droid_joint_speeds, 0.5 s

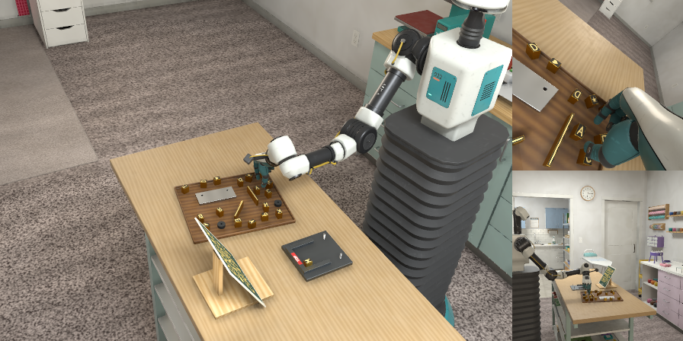R joints 35 -5 61 -40 -105 100, 517 -297 60, 0 0 -100, -26 -97 0, 17, tips 15 25 125, 15 69 126, 6 43 74, -10 40 66, -22 39 59. Torso joints 433. Base. Camera 1425 806 1204, -50 -62 -61, -80 60 4

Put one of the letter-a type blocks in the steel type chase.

[0.05, 0.02, -0.27, 0.05, 0.17, 0.13, 0.83, 0.000, 0.000, 0.000, 0.000, 0.000, 0.000, 0.000, 0.000, 0.000, 0.000, 0.000, 0.000, 0.000, 0.000, 0.000, 0.000, 0.000, 0.000, 0.000]
